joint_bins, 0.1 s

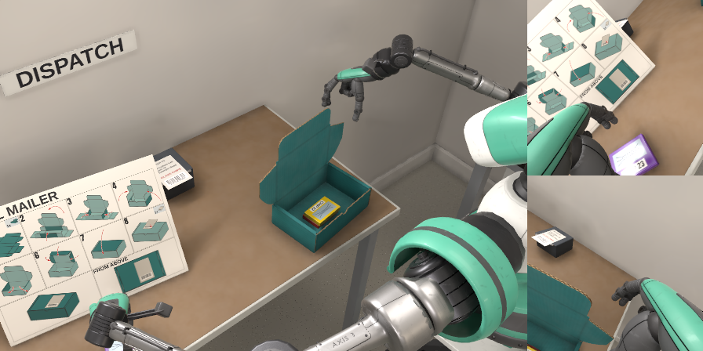R joints 69 46 -53 96 64 -72 40, 578 -151 242, -3 26 -97, 99 11 0, 78, tips 15 0 125, 24 93 126, 6 93 126, -10 40 67, -21 40 59. L joints 39 75 -43 61 114 -54 -57, 479 574 72, 0 -1 -100, -91 41 -1, 83, tips 15 2 125, 24 -96 126, 7 -96 125, -10 -40 66, -21 -39 60. Torso joints 327. Base. Camera -189 781 1137, 54 -48 -69, -65 -76 1

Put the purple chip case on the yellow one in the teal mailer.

128 128 128 128 128 128 128 206 128 128 128 128 128 128 128 128 128 128 128 128 128 128 128 128 128 128 127 128 128 128 221 128 128 128 128 128 128 128 128 128 128 128 128 128 128 128 128 128 128 128
